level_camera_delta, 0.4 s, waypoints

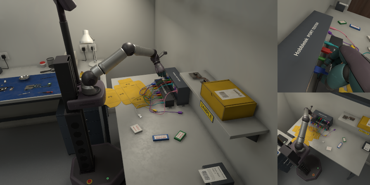R 203 839 1587, 38 92 2, 13 -3 -99, 3, tips 15 35 123, 16 60 125, 7 45 63, -10 43 56, -22 42 50. Base. Camera 1819, -2 53 85, 100 4 0

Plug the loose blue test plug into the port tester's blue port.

R504504498505500477497t508530486i507467483m500500500r500500500l500500500
